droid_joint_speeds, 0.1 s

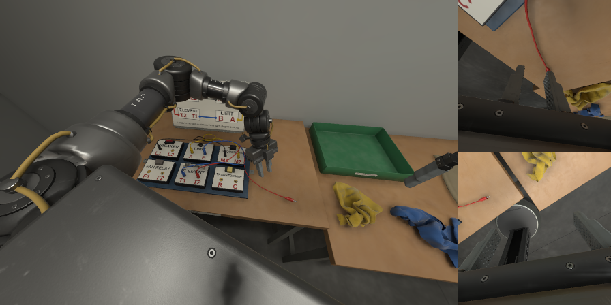R joints -40 139 56 122 -73 31 165, 436 -304 340, 0 0 -100, 0 -100 0, 110. L joints 87 23 -99 103 -60 12 51, 454 54 117, -22 -38 -90, 87 -49 0, 31. Torso joints 803. Base. Head 28 53. Camera 116 35 641, 54 29 -79, 47 -88 0

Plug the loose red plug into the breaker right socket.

[0.00, -0.01, -0.01, -0.01, 0.00, 0.00, -0.01, 0.00, -0.65, 0.06, 0.26, 0.25, 0.60, -0.89, 0.87, 0.72, 0.000, 0.000, 0.000, 0.00, 0.00, 0.00]
